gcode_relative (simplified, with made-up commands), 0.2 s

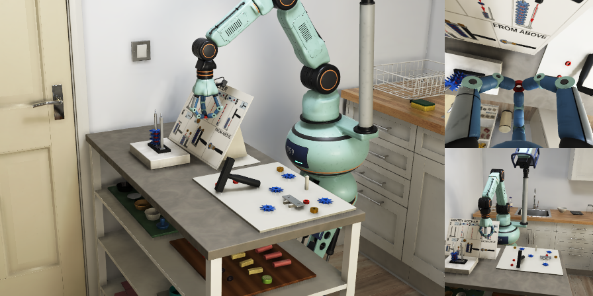R 481 -18 1051, -1 1 -100, 31 95 1, 15, tips 0 -16 131, 13 8 130, -13 7 130. Base. Camera 1498 1942 1717, -46 -82 -33, -88 48 1

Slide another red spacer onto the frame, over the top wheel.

G91 G1 X24.4 Y-41.9 Z4.0 A0.0 B0.0 C0.0 S0.0
